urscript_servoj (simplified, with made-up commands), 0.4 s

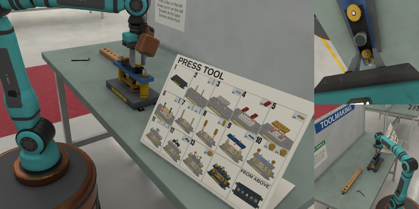R joints 62 -11 104 0 87 53, 284 -426 1026, 0 0 -100, 91 -42 0, 34. Base. Camera -568 -1053 1418, 74 47 -48, 54 -84 3
servoj([1.0884, -0.1953, 1.8146, 0.0009, 1.5214, 0.9180])
rq_move(176)
set_base([0.000, 0.000, 0.0000])

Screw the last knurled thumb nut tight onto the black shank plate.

servoj([1.0901, -0.1961, 1.8161, 0.0053, 1.5214, -0.1148])
set_base([0.000, 0.000, -0.0004])
